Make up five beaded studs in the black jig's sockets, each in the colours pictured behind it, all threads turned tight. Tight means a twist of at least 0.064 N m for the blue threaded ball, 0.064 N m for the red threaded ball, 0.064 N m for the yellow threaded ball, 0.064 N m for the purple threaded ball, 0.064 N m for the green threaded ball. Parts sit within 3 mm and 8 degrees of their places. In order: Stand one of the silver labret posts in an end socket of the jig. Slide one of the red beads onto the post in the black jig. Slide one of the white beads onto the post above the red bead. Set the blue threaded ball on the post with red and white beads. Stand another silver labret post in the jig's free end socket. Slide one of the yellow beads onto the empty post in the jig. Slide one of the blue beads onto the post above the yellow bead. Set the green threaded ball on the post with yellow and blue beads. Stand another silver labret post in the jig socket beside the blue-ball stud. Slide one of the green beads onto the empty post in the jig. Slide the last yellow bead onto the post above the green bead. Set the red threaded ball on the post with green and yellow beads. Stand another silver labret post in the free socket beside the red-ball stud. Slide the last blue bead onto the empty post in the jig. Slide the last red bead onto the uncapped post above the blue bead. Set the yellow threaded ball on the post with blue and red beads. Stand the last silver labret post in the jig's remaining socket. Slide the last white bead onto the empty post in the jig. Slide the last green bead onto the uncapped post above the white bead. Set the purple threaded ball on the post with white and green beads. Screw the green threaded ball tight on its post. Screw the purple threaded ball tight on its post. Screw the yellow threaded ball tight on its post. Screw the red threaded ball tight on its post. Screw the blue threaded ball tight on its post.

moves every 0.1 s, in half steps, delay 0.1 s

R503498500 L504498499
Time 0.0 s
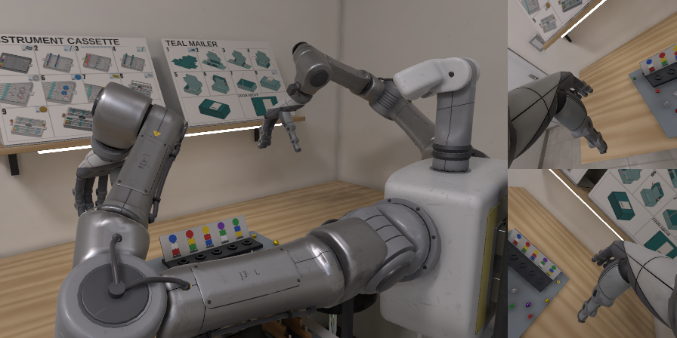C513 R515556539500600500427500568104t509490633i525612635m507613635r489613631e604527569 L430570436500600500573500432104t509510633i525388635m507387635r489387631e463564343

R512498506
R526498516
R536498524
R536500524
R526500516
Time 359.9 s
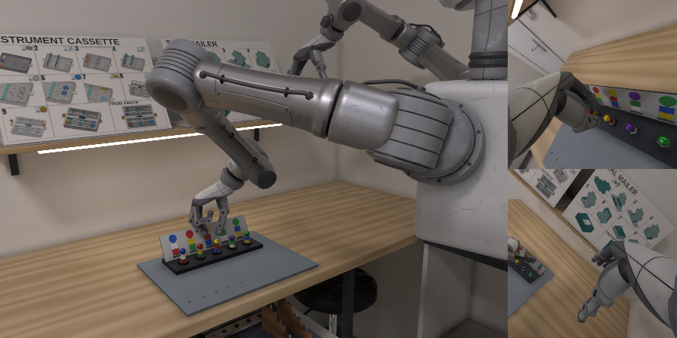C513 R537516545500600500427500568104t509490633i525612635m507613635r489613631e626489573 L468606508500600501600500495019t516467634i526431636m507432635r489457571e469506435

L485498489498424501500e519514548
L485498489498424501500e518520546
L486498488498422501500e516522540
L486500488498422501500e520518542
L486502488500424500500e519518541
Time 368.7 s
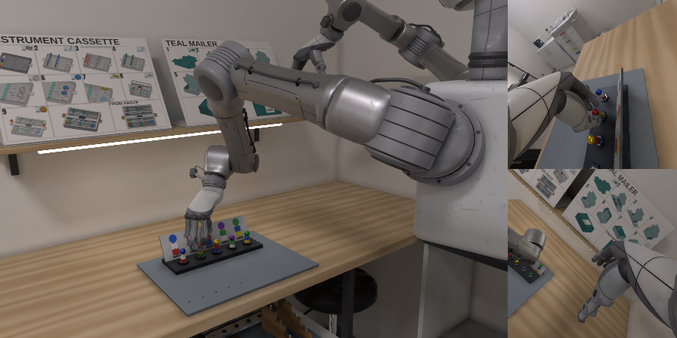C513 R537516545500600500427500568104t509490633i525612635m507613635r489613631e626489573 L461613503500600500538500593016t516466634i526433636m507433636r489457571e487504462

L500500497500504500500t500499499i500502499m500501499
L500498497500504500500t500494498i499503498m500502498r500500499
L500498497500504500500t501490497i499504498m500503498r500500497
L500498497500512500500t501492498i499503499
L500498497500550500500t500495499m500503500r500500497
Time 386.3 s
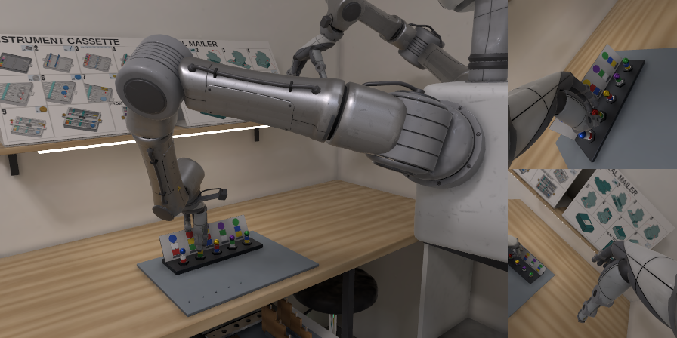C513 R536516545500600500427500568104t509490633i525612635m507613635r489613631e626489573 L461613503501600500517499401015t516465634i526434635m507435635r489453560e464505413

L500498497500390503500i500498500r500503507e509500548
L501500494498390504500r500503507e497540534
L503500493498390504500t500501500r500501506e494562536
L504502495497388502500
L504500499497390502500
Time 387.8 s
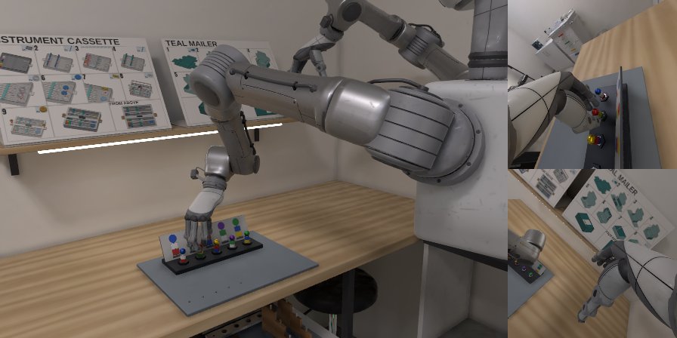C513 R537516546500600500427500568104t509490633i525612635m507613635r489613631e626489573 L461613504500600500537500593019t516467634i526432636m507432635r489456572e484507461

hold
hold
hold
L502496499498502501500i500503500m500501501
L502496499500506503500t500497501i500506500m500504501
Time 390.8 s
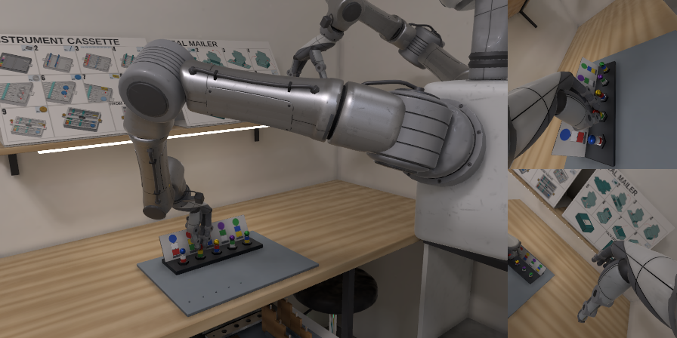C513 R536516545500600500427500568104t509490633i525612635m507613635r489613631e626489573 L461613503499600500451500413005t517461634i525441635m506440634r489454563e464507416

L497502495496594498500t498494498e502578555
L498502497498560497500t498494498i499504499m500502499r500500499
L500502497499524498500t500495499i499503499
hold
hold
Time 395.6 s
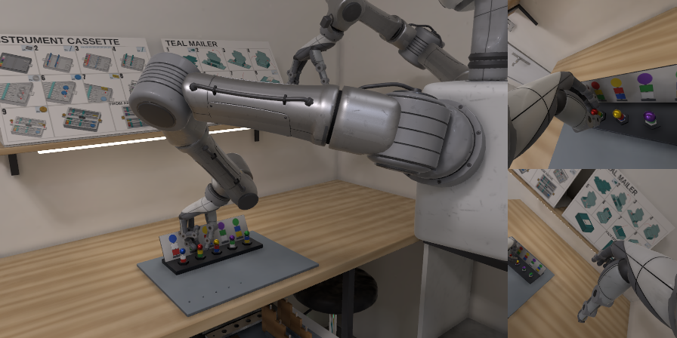C513 R537516545500600500427500568104t509490633i525612635m507613635r489613631e626489573 L462614503500600500594500466013t516465634i526436635m507434635r489456571e464512424

L502500499500506500500t500497500m500504500
Lt500497499i499502499m500501499
L500498497500504500500t501489497i498505498m500504498r500500498
L500498497500506500500t502481493i498509496m499508496r500500497
L502498499500510500500t502479492i498510496m499509496
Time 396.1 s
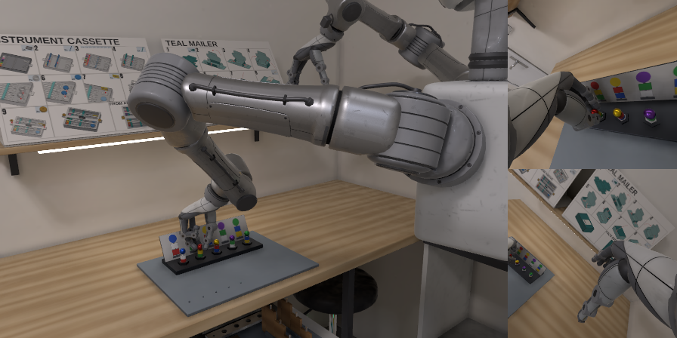C513 R537516545500600500427500568104t509490633i525612635m507613635r489613631e626489573 L461614503500600500592500462008t516462634i526439635m507437635r489456571e464512423

L502498499500528500500t502479492i498512496m499510496r500500497e498494487
L500498497500548500500t501481493r500500497
L502498496500558500500t501481493r500500497
L501500494502558499500t501481492m500510495r500499497
L499500496502556499500t501481493r500499497e495500465
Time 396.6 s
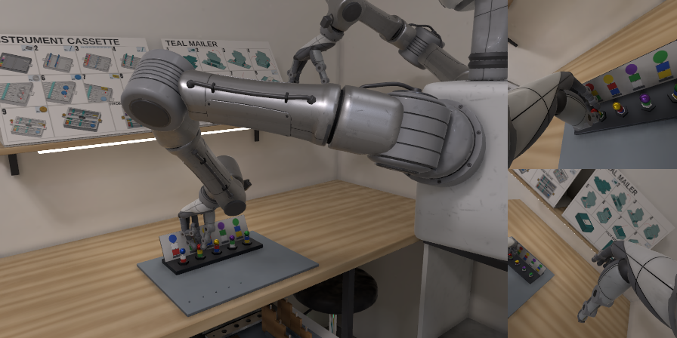C513 R537516545500600500427500568104t509490633i525612635m507613635r489613631e626489573 L462614503499600499573500431004t517459633i526441635m505438635r489456566e463511414

L500498497500552500500t501482493r500499497
L500498497500546500500t500482493r500499497
L500498497502538499500t500483493i497510496
L500498497502524499500t500483493r500499498
Lt500483493
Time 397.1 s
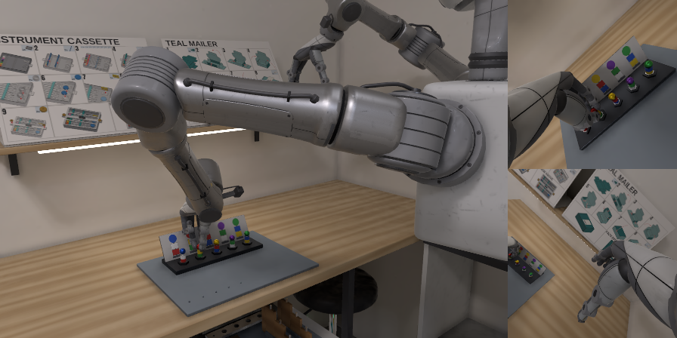C513 R536516545500600500427500568104t509490633i525612635m507613635r489613631e626489573 L461614503500600500542500409004t517459633i526441635m505438635r489454562e462510409

Lt500483494r500499499
Lt500483493
Lt500487496i498508497m500507497
Lt500495499i499503499m500503499
Lt500501500i500499500m500499500r500501500
hold
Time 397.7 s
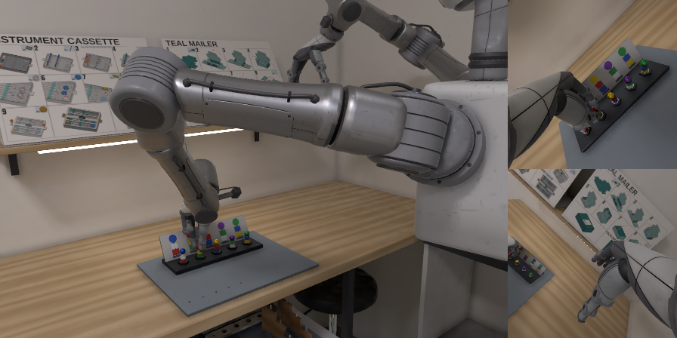C513 R537516545500600500427500568104t509490633i525612635m507613635r489613631e626489573 L461614503500600500538500407005t517460634i526440636m505438635r489453560e462510408

L500500500i500499500m500499500
Lt500501500m500499500
Lt500502500i500497500m500496500
Lt499505500i500493499m501494500r500501503
Lt499507500i500492499m501494500r500501506
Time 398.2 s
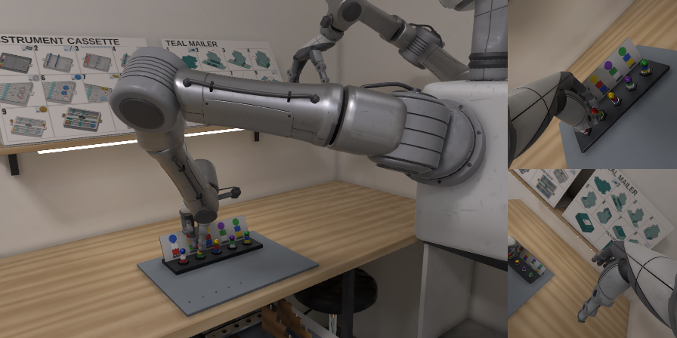C513 R537516545500600500427500568104t509490633i525612635m507613635r489613631e626489573 L461614503500600500538500407011t517462633i526437636m505434635r489454560e462510408

Lt499504500i499495499m502498500r501503507
Li499499500r500501506
Lt500500501r500501505
Li500501501
L502496499r500500502
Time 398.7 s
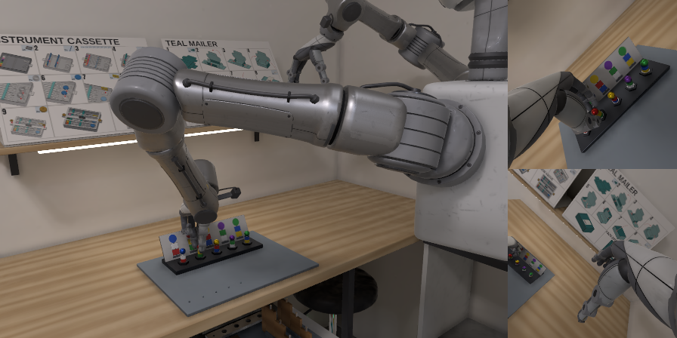C513 R536516545500600500427500568104t509490633i525612635m507613635r489613631e626489573 L461614503500600500538500407020t516467634i525431635m507431635r489457570e462510409

L502494499500496500500r500500501
L502486499500480500500
L502480499500460500500e505484521
L503478498500442500500
L500478497498428501500
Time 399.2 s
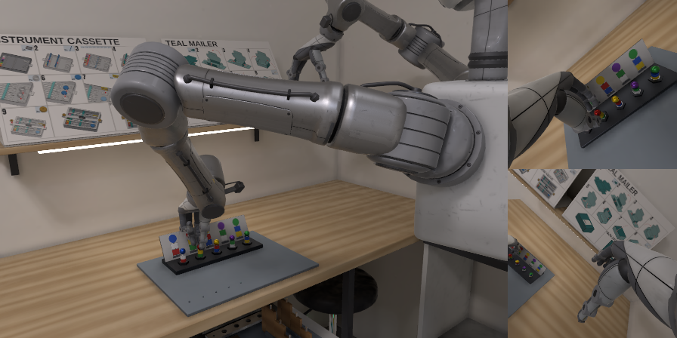C513 R536516545500600500427500568104t509490633i525612635m507613635r489613631e626489573 L461611503500600501561500421020t516467634i525432636m507431635r489457571e463508411

L497480495498424501500e510488549
L494482495498424501500e513488557
L493484493498422501500e515492563
L491486491498422501500e516496565
L490490490498424501500e518498563
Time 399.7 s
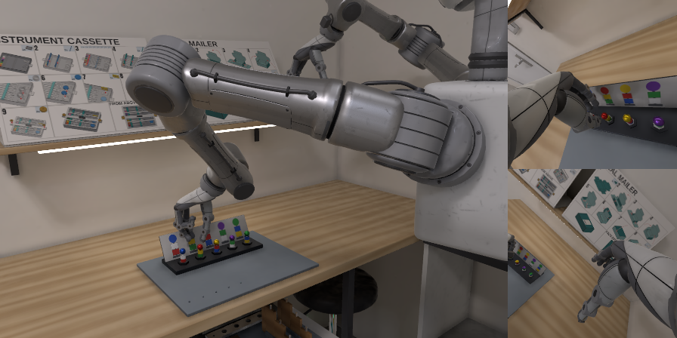C513 R536516545500600500427500568104t509490633i525612635m507613635r489613631e626489573 L459607501501600501596500472020t516467634i525432636m507431635r489457571e465505421

L488492489498424501500e517504559
L485494489498422501500e517512559
L485498489498422501500e516514555
L486500490498424501500e516518550
L488500489498424501500e514524548
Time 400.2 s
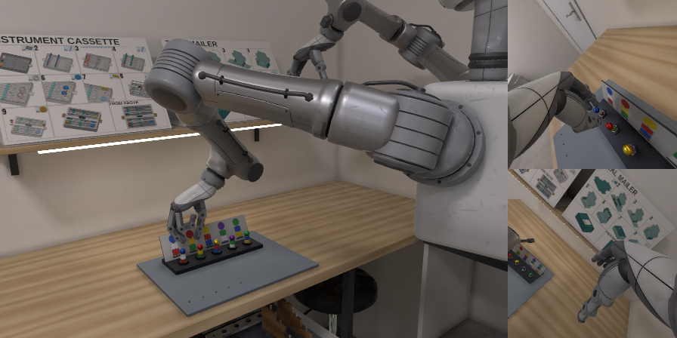C513 R537516545500600500427500568104t509490633i525612635m507613635r489613631e626489573 L455606499500600501591500541020t516467634i525432636m507431635r489457571e469506434

L486500488498422501500e513526542
L485502489500424500500e512526538
L488508489500430500500
L493510493499442498500e517520542
L497506495498466501500e518504536
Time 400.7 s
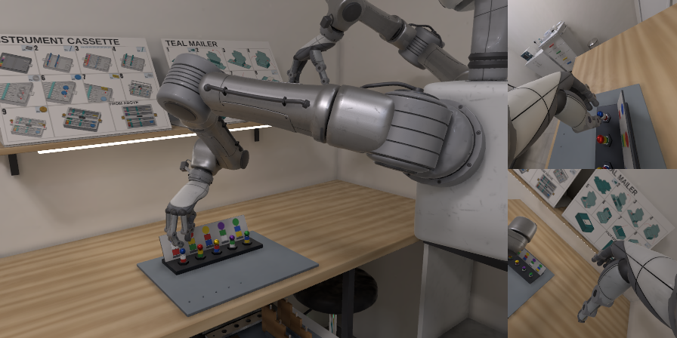C513 R536516545500600500427500568104t509490633i525612635m507613635r489613631e626489573 L451608496500600500541500591020t516467634i525432636m507431635r489457571e473512444

L499498498498488501500
L500496497500498500500
L500498497
L502502496
L502510496
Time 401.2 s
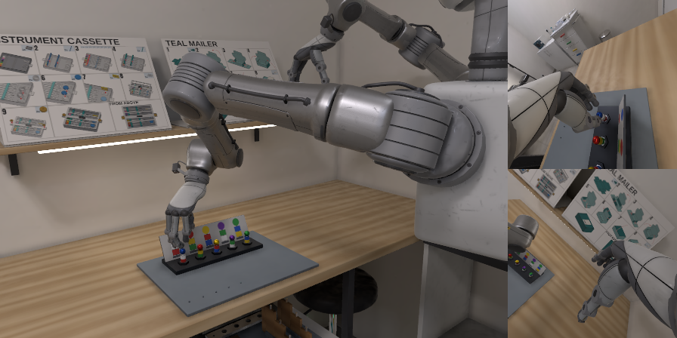C513 R537516545500600500427500568104t509490633i525612635m507613635r489613631e626489573 L451608496500600500536500593020t516467634i525432636m507431635r489457571e474511446

L502518496
L502520496
L500516497e506508513
L500510497
L502504499
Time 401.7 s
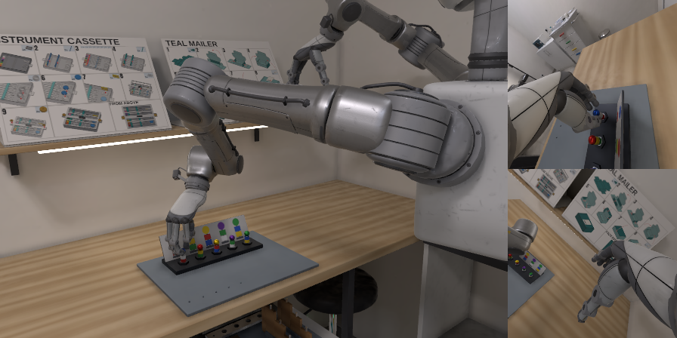C513 R537516545500600500427500568104t509490633i525612635m507613635r489613631e626489573 L451612496500600500536500593020t516467634i525432636m507431635r489457571e474513447

hold
hold
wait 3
L502498496
hold
hold
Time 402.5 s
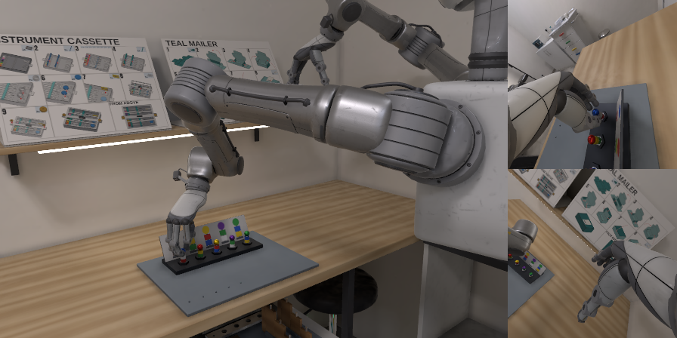C513 R537516545500600500427500568104t509490633i525612635m507613635r489613631e626489573 L451613496500600500536500593020t516467634i525432636m507431635r489457571e474513448

L500498497
hold
Lt500498500i500503500m500501500
L502498499500504500500t501495500i500506500m500504500
L500498500t501495500
L500498500500504500500t501495500i500505500m500504500
L502500499500506500500t501496500m500505500
L502500499500506500500t500498499i500502499m499500500
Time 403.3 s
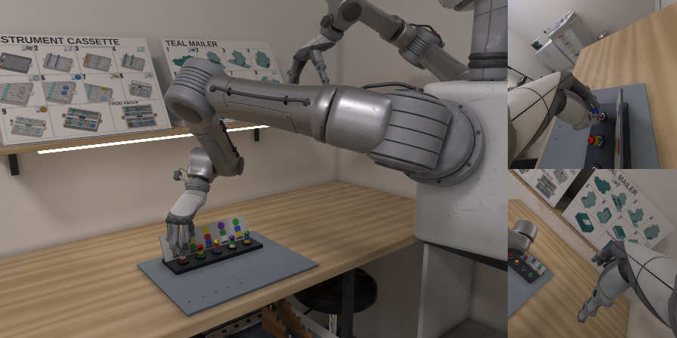C513 R537516545500600500427500568104t509490633i525612635m507613635r489613631e626489573 L451613496500600500539500592011t516463635i526437636m507435635r489457571e474513448

L500498497500504500500t500494498i499504498m500501499r500500499
L500498497500504500500t501493497r500500497
L500498497500512500500t501493498i499505499m500502499
L500498497500548500500t500493498r500500497
L502498496500588500500t500494498r500500497e489470466
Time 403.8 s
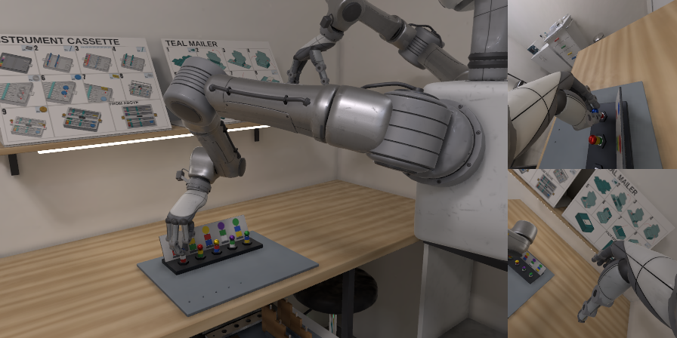C513 R537516545500600500427500568104t509490633i525612635m507613635r489613631e626489573 L451613496500600500545500589008t517461634i526438636m507436635r489457569e474512447

L502500496502608499500t500493498m500502499r500500497
L504500495502614499500t500492498i499506498m500503499r500499497e468490423
L504500495502614499500t500491498r500499497
L502500496502614499500t500491498r500499497e460520391
L502500496502612499500t500491497r500499497
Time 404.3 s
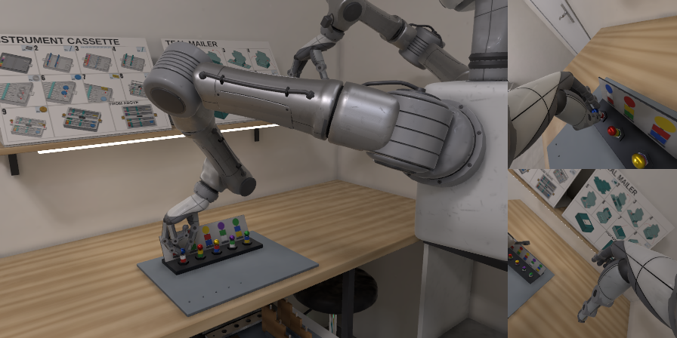C513 R537516545500600500427500568104t509490633i525612635m507613635r489613631e626489573 L451613496500600499598500517007t517461634i526438636m507437634r489456564e468507431

L501500494504612499500t500491497
L501500494503614498500t500491497r500499498
L501500494502614499500t500492498r500498499
L499500496502614499500t500492498
L498498497503614498500t500492498
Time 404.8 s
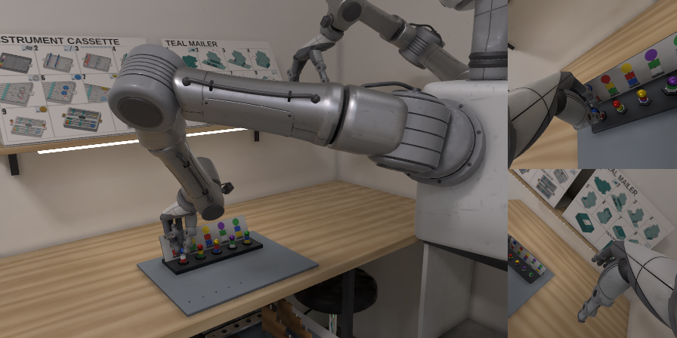C513 R537516545500600500427500568104t509490633i525612635m507613635r489613631e626489573 L452613496500600499565499424007t517460634i526438636m507437635r489454560e462509405

L499498498503614498500t500492497
L499498498503612498500t500492497e507484559
L498496501502612499500t500492497e504510568
L500496500499614498500t500492498e496552561
L500498497499614498500t500492498e492584559
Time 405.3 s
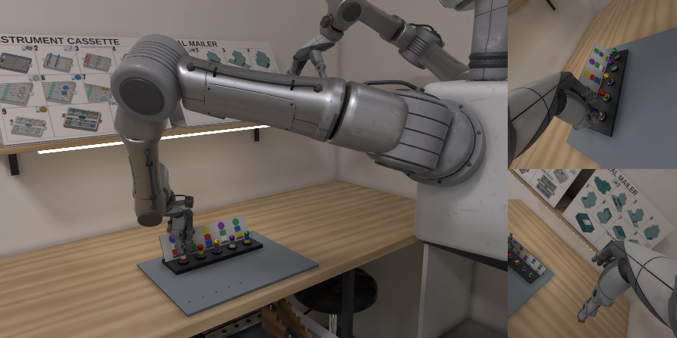C513 R536516545500600500427500568104t509490633i525612635m507613635r489613631e626489573 L451613496499600501458500409006t517460634i526439636m507437635r489453560e463509413

L498500494499604498500t500492498e497590558
L498500494499566498500t500492498
Lt500492498e501534526
L502498499497504500500t500492497
Lt500492497
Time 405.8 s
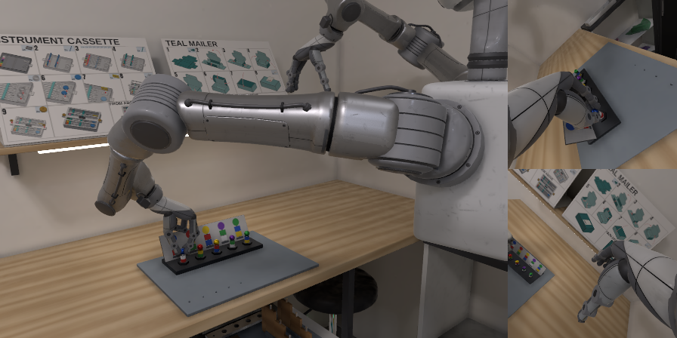C513 R536516545500600500427500568104t509490633i525612635m507613635r489613631e626489573 L451613495500600501413500450006t517460634i526439636m507437634r489453560e462520420

Lt499494498m500502499
Lt499495498i499504498
Lt499495499r500501501
Lt499495499m500501500
Lt499495498i499503499
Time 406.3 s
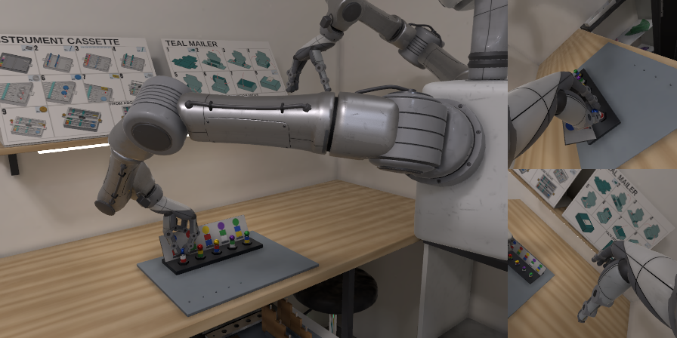C513 R536516545500600500427500568104t509490633i525612635m507613635r489613631e626489573 L451613495500600500413500450006t517461634i526439635m507437634r489453561e462521420

L502498499500498500500t500497499i500501500
L502498499500494500500t500500499i500500501m500500499r500499499
L503498498500484500500t500501500i500499500
L503498498500472500500t500501500m500499500
L504498499501446502500t500501500i500499499m500499500
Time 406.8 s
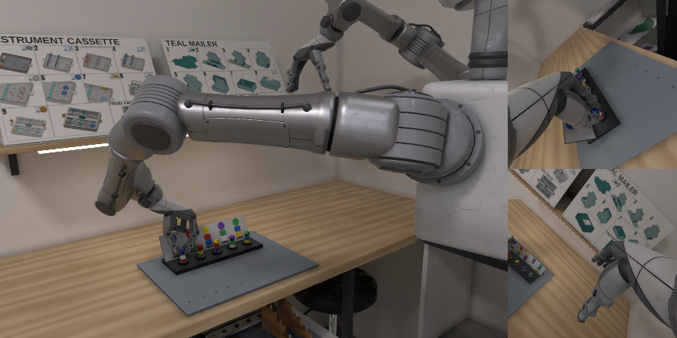C513 R536516545500600500427500568104t509490633i525612635m507613635r489613631e626489573 L451613495500600499418500443009t517462634i526438636m506436634r489453560e462520417

L503498498501416502500t500502500i500498500m500498501
L503498498500396500500t499504500i500495500m500495500
L504498499500390500500i500496500m500496500
L504496499501390502500i500496500r500501503
L506496501501390502500m500500501r500501505
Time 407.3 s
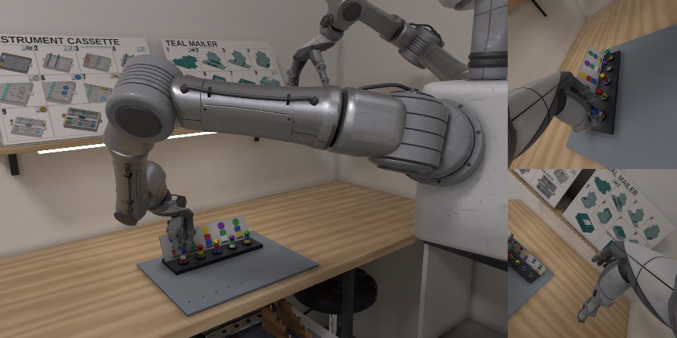C513 R536516545500600500427500568104t509490633i525612635m507613635r489613631e626489573 L451613495501600499477499403016t516466634i526434635m506432634r489453560e462512405

L504496502501390502500t500501500r500501506e515450543
L501498502501390502500r500501506e510478542
L502500499500390503500r500501505e500516534
L502500496497390502500r500502504e492546535
L505502494496390501500
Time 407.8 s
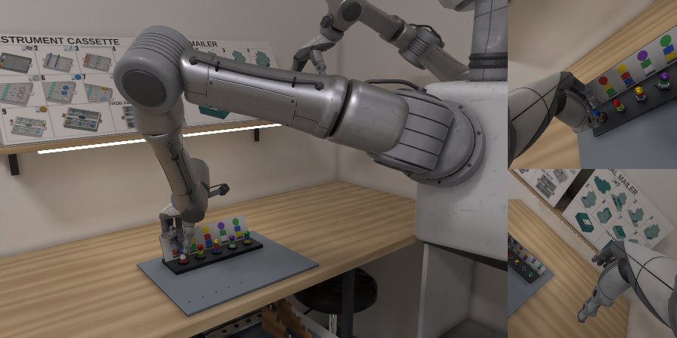C513 R537516545500600500427500568104t509490633i525612635m507613635r489613631e626489573 L451613496501600501570500429019t516467634i526432635m506432635r489455568e464503410

L505502497497390502500r500501502
L504500499497390502500e520516601
L504500502497390502500
L504498502497390502500
L503498500496390501500e527528584
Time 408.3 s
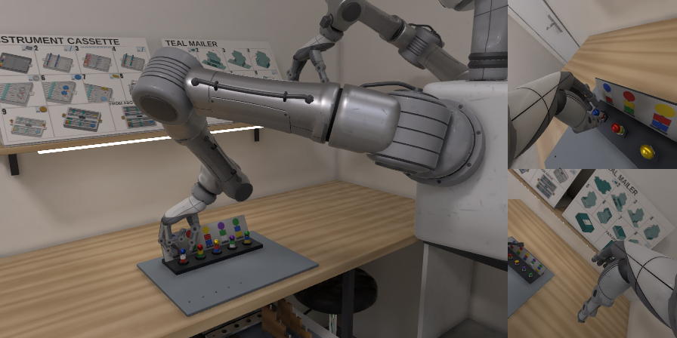C513 R536516545500600500427500568104t509490633i525612635m507613635r489613631e626489573 L451613496501600501598499521019t516467634i526432635m506432635r489457572e466510428

L502498499497390500500
L504500499497390500500e530530574
L504500499497418500500e531510566
L503498500498462501500
L503496500
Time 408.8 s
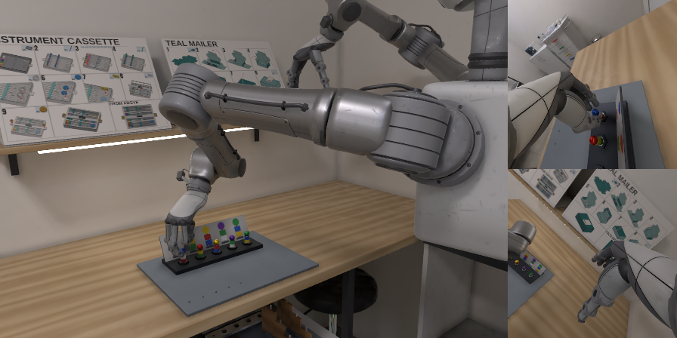C513 R536516545500600500427500568104t509490633i525612635m507613635r489613631e626489573 L451613496501600500541500591019t516467634i526432635m506432635r489457572e473515446

hold
hold
Lt500497500i500503500m500503500
L500498497500502500500t501496500i500505500m500505500
L502498499500504500500t501496500
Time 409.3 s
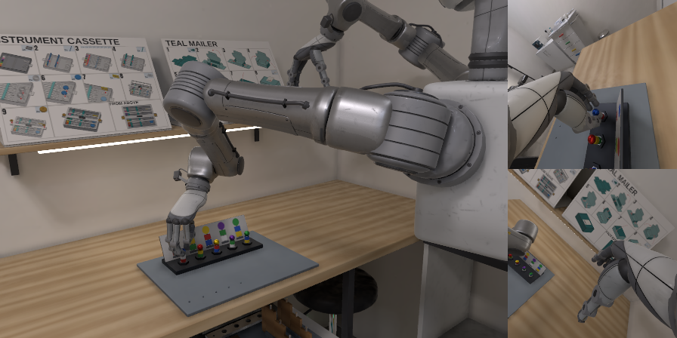C513 R537516545500600500427500568104t509490633i525612635m507613635r489613631e626489573 L451613496500600500537500593016t516466634i526433635m506433635r489457572e473514447

L502498499500504500500t501496500i500505500m500505500
L500498497500504500500t501496500
L500498497500506500500t500499500i499501500m500500499
L500500497500506500500t500495498i499502499m500501499r500500498
L500500497500504500500t501491497i499504498m500503498r500500497
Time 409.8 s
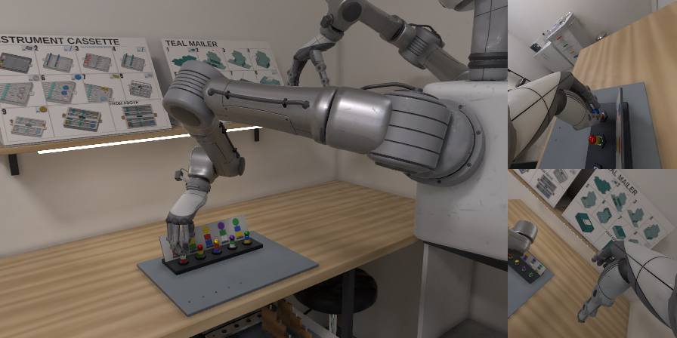C513 R537516545500600500427500568104t509490633i525612635m507613635r489613631e626489573 L451613496500600499541501591009t516463635i526438636m506438635r489457572e473514447

L500500497502532499500t500493498i499503499m500503499r500500497
L500500497502576499500t500495499i499503499r500500497e490474472
L502498496501604502500t500494498i499503499m500503499r500500497
L504498495501612502500t500493498i500504499r500500497
L504500495502612499500t500492498m500503499r500500497e466502416
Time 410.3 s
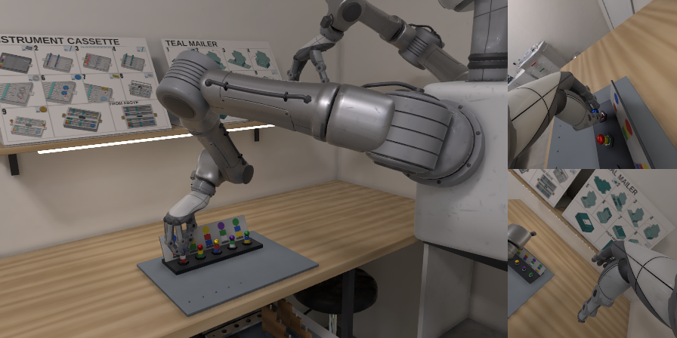C513 R537516545500600500427500568104t509490633i525612635m507613635r489613631e626489573 L451613496500600499578500562007t517462634i525438635m507438635r489456567e471509441

L502500496502612499500t500492498i499505499m500504499r500499497
L500500497502614499500t500492497i499505498r500499497
L502500496502614499500t500492497r500499497e474516394
L502500496503614498500t500491497
L500500497503614498500t500491498i499504499r500499498
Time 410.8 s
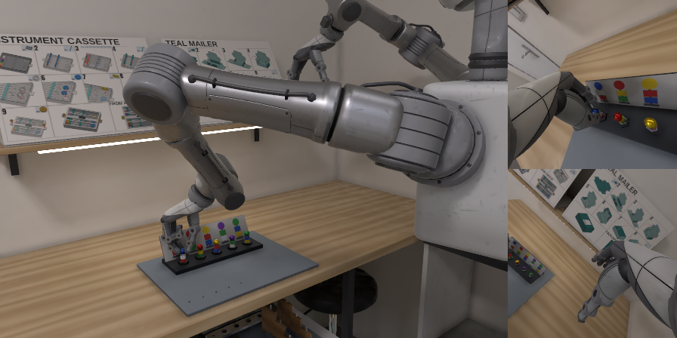C513 R537516545500600500427500568104t509490633i525612635m507613635r489613631e626489573 L451613496500600498594500465006t517461634i526439635m507439635r489455562e463509416

L499500496502614499500t500492498
L499498496502614499500t500491498r500498499
L500498497503614498500t500492497m500504498
L499500498503612498500t500492497e505482543
L500498500503612498500t500492497e504502561
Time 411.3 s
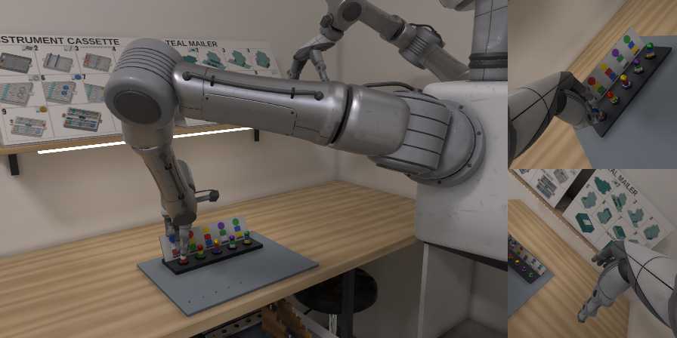C513 R536516545500600500427500568104t509490633i525612635m507613635r489613631e626489573 L451613495499600499517499401006t517461634i526439635m507438635r489453560e462507403

L500498500500614497500t500491498e497542558
L500498500499614498500t500491498e493576553
L499500496497614500500t500491498e498588563
L499500496497612500500t499492497e506590581
L499500498499612498500t499492497
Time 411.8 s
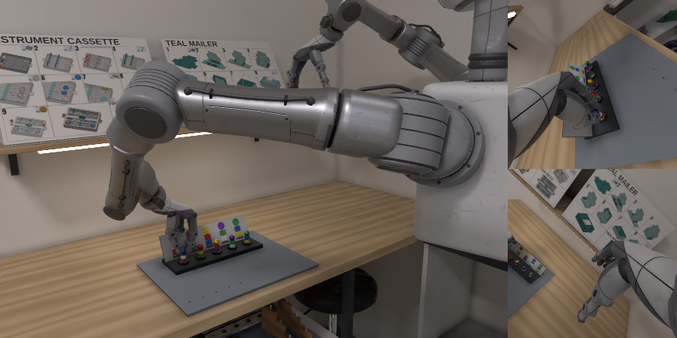C513 R536516545500600500427500568104t509490633i525612635m507613635r489613631e626489573 L451613495499600501423500436006t517461634i526439635m507439635r489453560e462517416

L500500500499584498500t499492497
L503498500497540500500t499492498m500504499
Lt499492498
Lt499492498
Lt499491497
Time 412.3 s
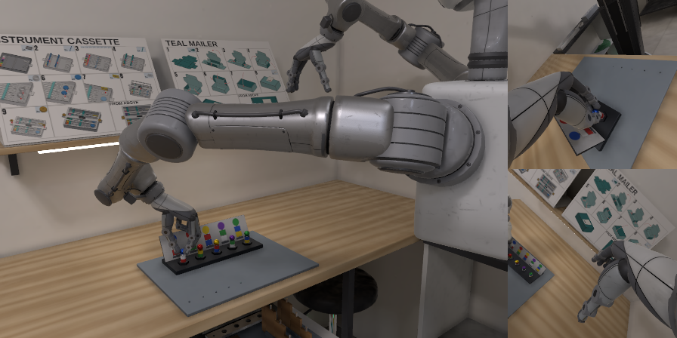C513 R537516545500600500427500568104t509490633i525612635m507613635r489613631e626489573 L451613495500600500401500489006t517461634i526439635m507439635r489453560e465526430

Lt499491497
Lt499492498
L503500498500496500500t500497499i500502499m500502499
L503500498500492500500t500501500i500499500m500499500
L502498496500484500500
